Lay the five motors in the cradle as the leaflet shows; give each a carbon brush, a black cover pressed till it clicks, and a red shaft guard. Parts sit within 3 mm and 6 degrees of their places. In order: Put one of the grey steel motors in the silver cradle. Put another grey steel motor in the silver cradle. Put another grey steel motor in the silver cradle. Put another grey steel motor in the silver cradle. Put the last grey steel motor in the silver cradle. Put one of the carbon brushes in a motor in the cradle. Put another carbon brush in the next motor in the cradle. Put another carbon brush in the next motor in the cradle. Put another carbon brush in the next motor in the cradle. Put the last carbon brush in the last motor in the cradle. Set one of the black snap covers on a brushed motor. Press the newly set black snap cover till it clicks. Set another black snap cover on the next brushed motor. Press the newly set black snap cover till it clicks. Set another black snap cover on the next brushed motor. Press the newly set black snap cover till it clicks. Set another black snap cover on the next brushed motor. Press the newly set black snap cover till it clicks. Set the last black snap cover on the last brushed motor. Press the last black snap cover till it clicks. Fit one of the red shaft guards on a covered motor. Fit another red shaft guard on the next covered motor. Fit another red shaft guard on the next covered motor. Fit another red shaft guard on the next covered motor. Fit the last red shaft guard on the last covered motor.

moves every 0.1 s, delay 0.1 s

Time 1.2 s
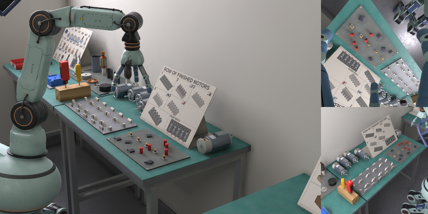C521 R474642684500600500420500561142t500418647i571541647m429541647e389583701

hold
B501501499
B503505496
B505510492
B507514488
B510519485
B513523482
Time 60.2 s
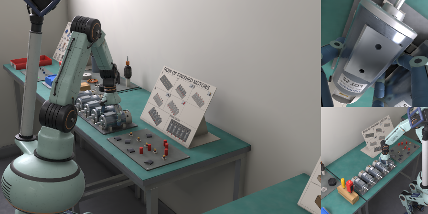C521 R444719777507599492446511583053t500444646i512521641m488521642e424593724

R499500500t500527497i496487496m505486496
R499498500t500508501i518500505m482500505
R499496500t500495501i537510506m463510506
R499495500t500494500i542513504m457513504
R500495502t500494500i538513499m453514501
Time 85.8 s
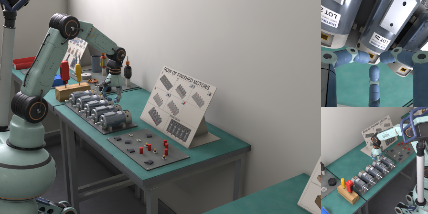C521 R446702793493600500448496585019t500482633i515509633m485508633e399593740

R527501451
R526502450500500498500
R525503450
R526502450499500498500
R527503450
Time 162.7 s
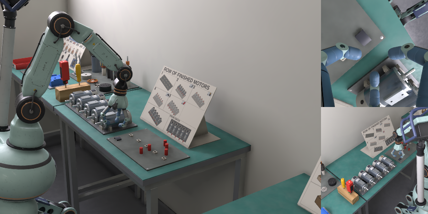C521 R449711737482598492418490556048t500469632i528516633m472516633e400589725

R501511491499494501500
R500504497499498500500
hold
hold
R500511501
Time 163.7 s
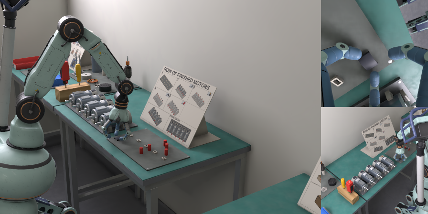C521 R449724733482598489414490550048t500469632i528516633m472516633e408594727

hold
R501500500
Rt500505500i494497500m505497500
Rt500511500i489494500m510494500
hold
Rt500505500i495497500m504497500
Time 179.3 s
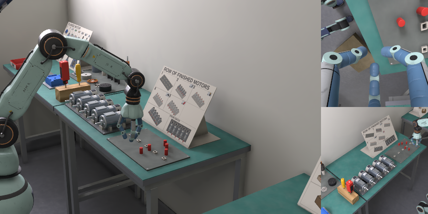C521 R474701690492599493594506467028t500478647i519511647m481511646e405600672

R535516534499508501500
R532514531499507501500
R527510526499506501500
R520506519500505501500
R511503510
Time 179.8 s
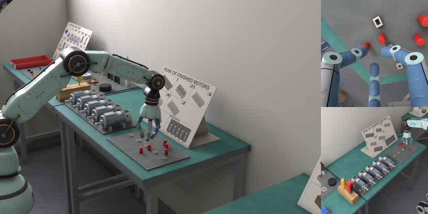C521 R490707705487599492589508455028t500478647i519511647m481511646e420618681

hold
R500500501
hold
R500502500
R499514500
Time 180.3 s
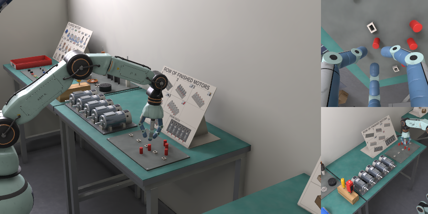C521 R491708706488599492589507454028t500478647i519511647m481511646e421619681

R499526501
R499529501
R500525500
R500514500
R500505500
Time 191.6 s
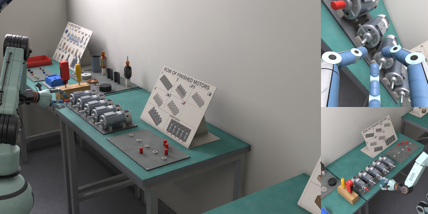C521 R381702801572537559569456443028t500478646i519511647m481511646e356606715

R539487461496497512500
R540489462496496512500
R540490464496496512500
R540492464495496511500
R540493464495495511500
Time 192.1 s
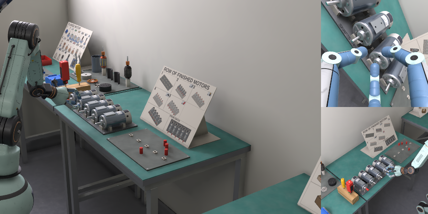C521 R402696781557555560582468452028t500478646i519511647m481512646e370590689

R540494462494495511500
R539496462493496510500
R538499462492497510500
R538501462491498511500
R539503462490498511500
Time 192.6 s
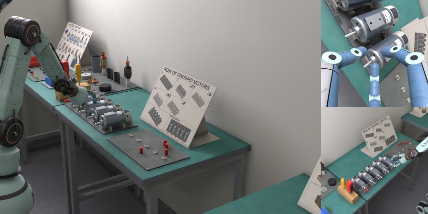C521 R423695760540572556590480462028t500478646i519511647m481512646e373585671

R539506461490499510500
R538509461489500510500
R538511461487501511500
R539511462487502511500
R539510463487502511500
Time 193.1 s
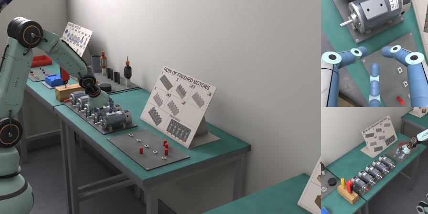C521 R444698739523589540594492466028t500478646i519511647m481512646e380587671

R538511464486502511500
R539511463486502511500
R538511464486501510500
R538511464485501510500
R537510465485501509500
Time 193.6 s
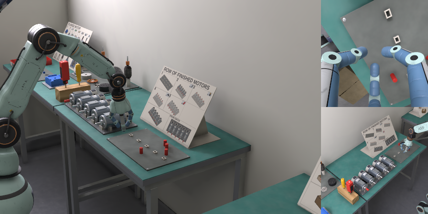C521 R464704718504599517593502464028t500478646i519511647m481512646e398596676

R536509464485500509500
R531507467486500508500
R525506472488500506500
R515504482492500504500
R506502492
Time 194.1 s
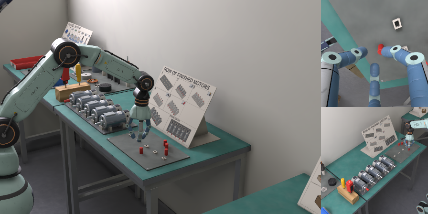C521 R480707700489599493592508463028t500478646i519511647m481512646e413609677

hold
hold
hold
hold
R501515501
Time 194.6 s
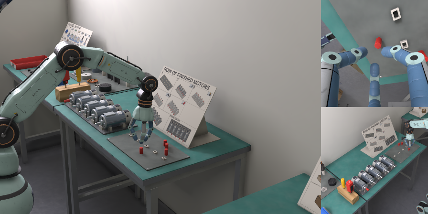C521 R481708699488599491592508462028t500478646i519511647m481512646e414609677

R502528501
R502530501
R501525500
R500514500
R499505500
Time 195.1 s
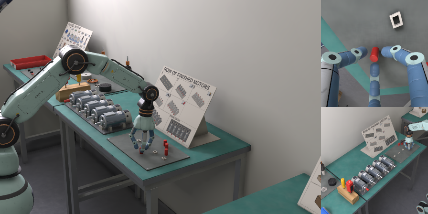C521 R481720699488599491592508462028t500478646i519511647m481512646e418614679

hold
hold
Rt500504501i496497500m503498501
R500499500
Rt500504500i496497500m503497500
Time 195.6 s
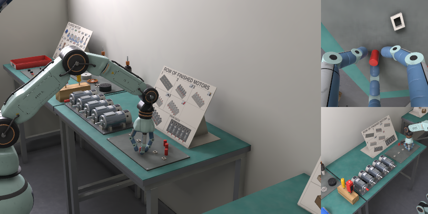C521 R481721699488599491592508462023t500480647i517510647m483511647e418614679

Rt500506500i496498500m505497500
Rt500506500i496498500m505497500
Ri496498500
Rt500505500i495497500m505497500
Rt500501499i499499499m502499499
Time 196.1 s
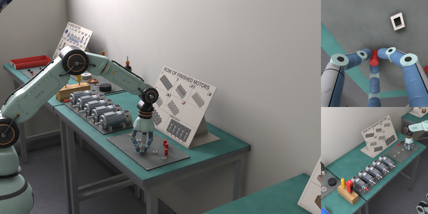C521 R481720699488599491592507462012t500487647i512507647m487507647e418614679

Rt500504498i495497497m506496497
Rt500507496i491495495m510494494
R500499500m509495495
R500495500i492496496
R500490500
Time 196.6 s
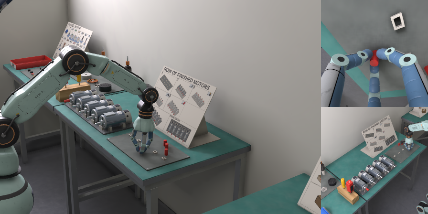C521 R481719699488599491592507462010t500488646i511506646m488507647e417614679

R500484500
R498479502501500499500
R487480515505500496500
R474484529510500493500
R465486535513501490500
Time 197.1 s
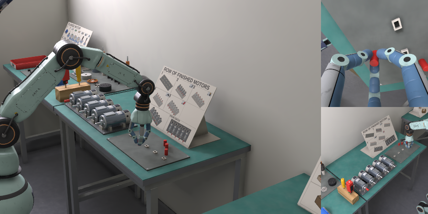C521 R476710706494600499593505463010t500488646i511506646m488507647e409605678

R462485535515501489500
R461485534515500488500
R461486534515500488500
R460487534514500488500
R461488534514499488500
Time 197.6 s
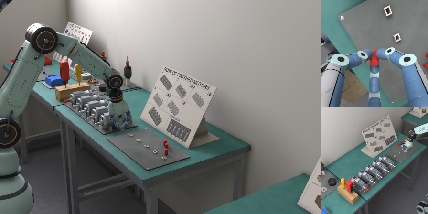C521 R455703725517595525592493462010t500488646i511506646m488507647e386589673

R461490534514499487500
R461491535514499487500
R460492537514500487500
R460493538513501488500
R459495539512501488500
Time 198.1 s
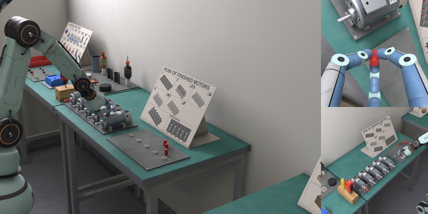C521 R434698745538579548589481459010t500488646i511506646m488507647e373584669

R458497540511502488500
R458500539509503489500i492498496m508494495
R458502538508503489500
R458505537507503488500
R459507537506504488500
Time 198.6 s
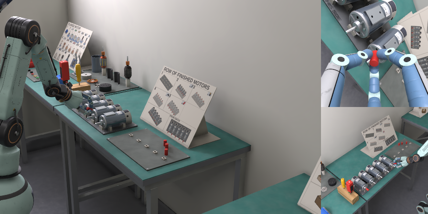C521 R412698766557560556581469450010t500488646i511507646m488506647e372588682

R460509537506504488500
R460510538505503487500
R462511539505503487500
R463514540505503487500
R466517542506502487500
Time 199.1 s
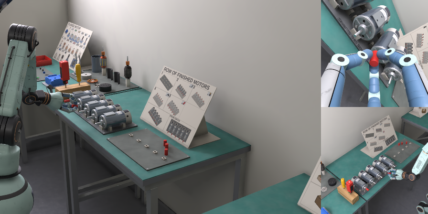C521 R391703787573539556568456442010t500488646i511507646m488506647e360602711

R471518543506502488500
R477521543507502488500
R482523542507502488500i494496496m510496495
R487522536506502490500
R493519527505502492500
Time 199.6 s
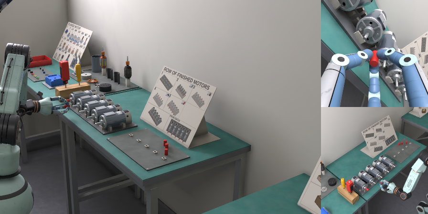C521 R379713809582516555555450433010t500488646i511506646m488507647e346629733

R497511514
hold
R501500500501499500500
hold
hold
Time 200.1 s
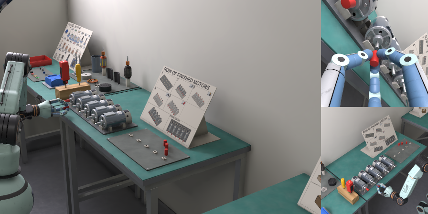C521 R378716812583511555553450431010t500488646i512506646m488507647e345635736

hold
hold
R506499504499502501500i492498497m509494495
R510498507499503502500
R509499506499502502500
R505500503
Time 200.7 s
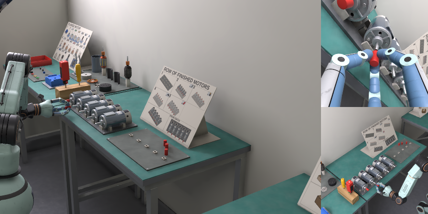C521 R381716814584513553552450430010t500488646i511507646m488507647e347635736

R504500503t500503499i495498498m506496497
R504500503
R505500503
R505500503t500504498m507496496
R503500502
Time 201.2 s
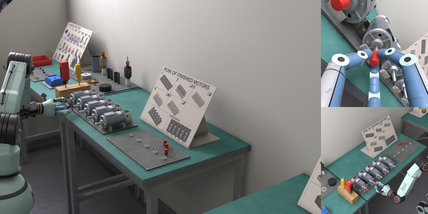C521 R383716816584514553552450430010t500487647i511507646m488507647e348636736

hold
hold
R503500502
R506500504
R508500505
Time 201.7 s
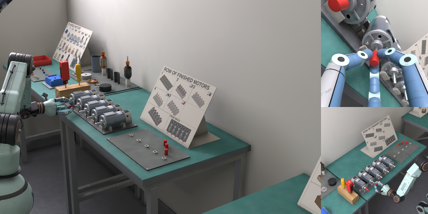C521 R385716817584514553552450430010t500488646i511507646m488507646e349636736

R508500505
R505500504
hold
R501500500
Rt500505498i494497497m509495496
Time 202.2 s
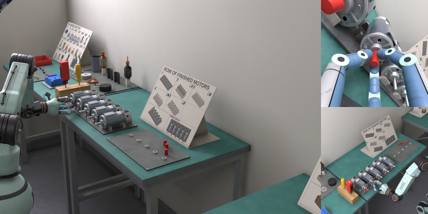C521 R387716818584514553552450430010t500488646i511507646m488507646e350637736

Rt500504499i495497498m507496497
Rt500501499i498499499m502499499
Rt500499500i501501500m499501500
R501500501t500497500i503502500m497502500
Rt500495500i505503500m496503500
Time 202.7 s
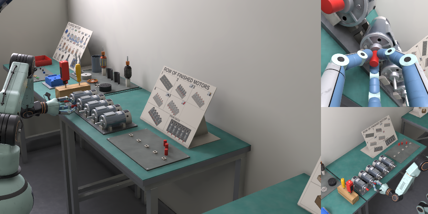C521 R387716818584514553552450430012t500487647i512507646m487508647e350637736

Rt500491500i507504500m493504500
Rt500493500m495503500
hold
R499500499
R494500496
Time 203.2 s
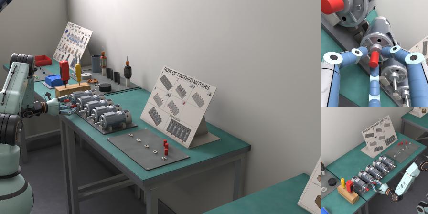C521 R388716819584514553552450430028t500478647i519511646m481511647e350637736

R487500492
R481500488
R480497484
R491486476497500503500
R504474468495499507500
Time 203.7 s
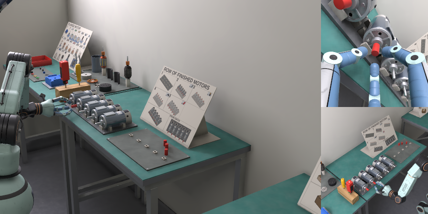C521 R380715812584515553552450431029t500478647i519511646m480511647e346630733

R516470462494498509500
R522471459494498509500
R527476459494499510500
R531480459495499510500
R536484461495498510500
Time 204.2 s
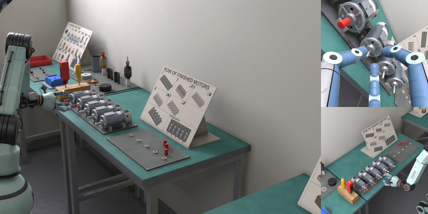C521 R390701791577533554563453438029t500478647i519511646m480511647e359604712

R540487463495498511500
R543491466495498511500
R544494468496498510500
R544495469496497510500
R544496469495497511500
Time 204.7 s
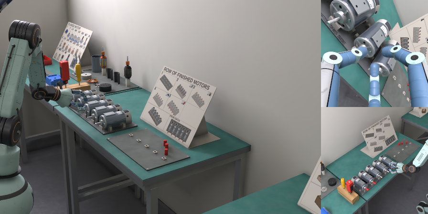C521 R412696772567552554574462445029t500478647i519511646m480511647e372590688

R545497469495497511500
R546498469495496510500
R545500469494496510500
R544502468492497511500
R543503468491498511500
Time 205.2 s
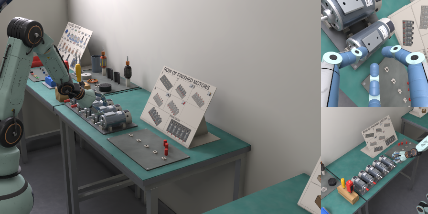C521 R436696755551569552585472454029t500478647i519511646m480511647e376586673

R543505467491498511500
R543507466490499512500
R543508466490499513500
R543509466489500513500
R544509467489500513500
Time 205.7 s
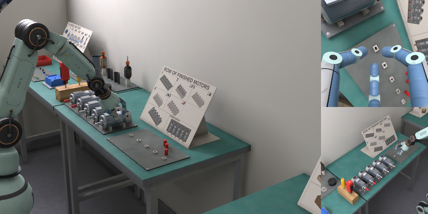C521 R460699737531587539591485461029t500478647i519511646m480511647e387590674

R544509469488500512500
R545508470488500512500
R545508471488500512500
R544508471488500511500
R543508470488500510500
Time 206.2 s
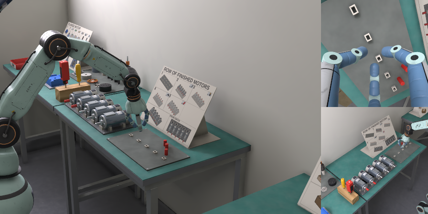C521 R483704720509598519593498463029t500478647i519511646m480511647e408605678

R543508469488500510500
R540507467488500509500
R535506467488499508500
R527504470490500506500
R519504475492500504500
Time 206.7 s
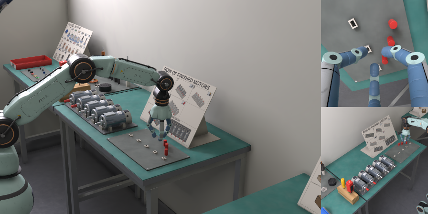C521 R504707701491600497593507463029t500478647i519511646m480511647e429629678

R510502486495500502500
R503501496
hold
hold
hold
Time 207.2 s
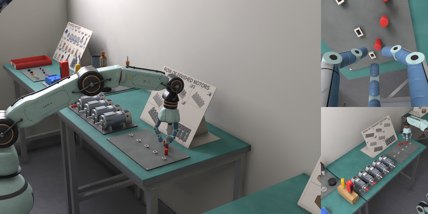C521 R508708696489599491592507462029t500478647i519511646m480511647e432634677

hold
R500499501
hold
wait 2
R502514499
R503528497500500501500
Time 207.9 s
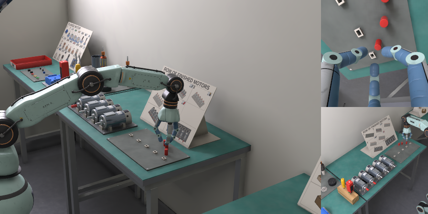C521 R508708696489599491592507462029t500478647i519511646m480511647e432635678

R502531498
R501525499
R500515500
hold
hold
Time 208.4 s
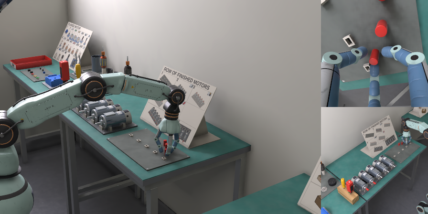C521 R509721695488599491592508462029t500478647i519511646m480511647e434640678

hold
Rt500505500i496498500m504497500
hold
Rt500505500m505497500
Rt500505500i496498500m505497500
Rt500505500i496498500m505498500
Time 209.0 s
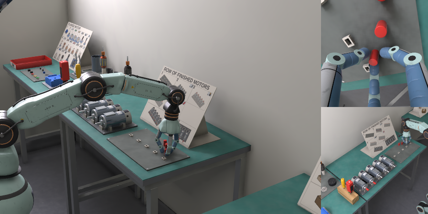C521 R509721695488599491592508462019t500483647i516509646m484509647e434640678

Rt500505500i496498500m505497500
Rt500505500i496497500m505497500
Rt500501499i499499499m502499499
Rt500504497i495497497m506497496
Rt500507496i492495495m509495494
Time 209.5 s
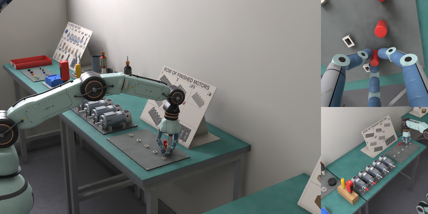C521 R509721695488599491592508462012t500487647i513508647m488507648e434640678

R500498500
R500493500t500506498i492496496
R500486500
R500480500
R493479508502500498500
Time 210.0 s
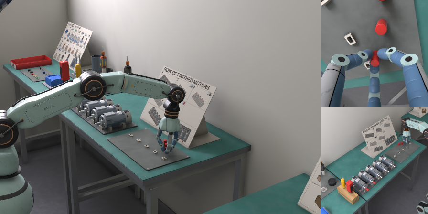C521 R509716695488599491592508462010t500488646i513507646m489506646e434638678

R480482523507500494500
R467484533510500491500
R460485533511501491500
R456486530512501490500
R453486527512501489500
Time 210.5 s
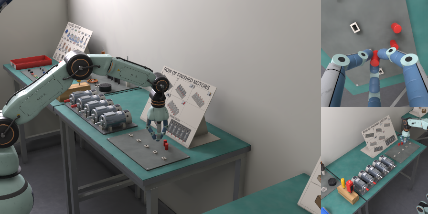C521 R494707710501600506593501462010t500488646i512508646m489506646e414610678

R450486526513501487500
R451487525513501487500
R452488525512500486500
R454490526511500486500
R455491528512500486500
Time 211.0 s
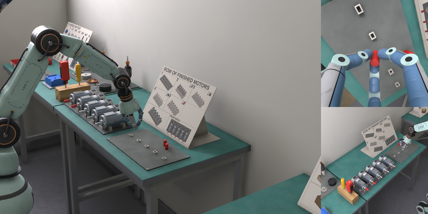C521 R469700724527592528591486460010t500488646i512508646m489506646e387590672

R455492530512501485500
R454494531511502486500
R453496532511502487500
R454497533510502488500
R453499533509503488500
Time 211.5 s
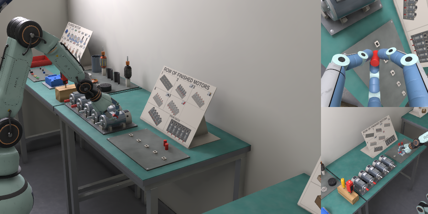C521 R444697741550574545584472453010t500488646i512508646m489506646e374585670

R452502532508503489500
R452504530507503490500
R453505529506503490500
R454507530505502489500
R454509532505502488500
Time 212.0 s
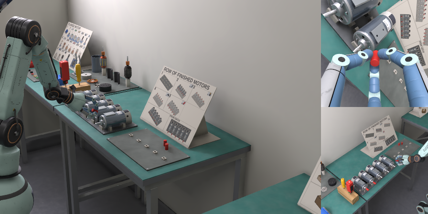C521 R419697758566556550574462444010t500488646i512508646m489506646e372589684

R456510535506502488500t500506497i493495496m508497496
R460513538506502487500
R465517540506502487500
R470522541507501487500
R478526541508501488500
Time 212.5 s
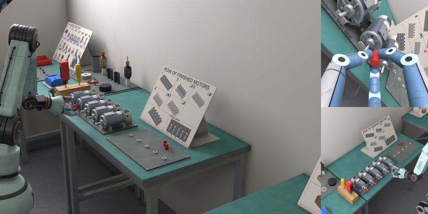C521 R397704778579533551561452437010t500489646i513507646m489507646e360606715

R485527537507501489500
R491526529506501491500
R495519519504501494500
R499509508502500498500
hold
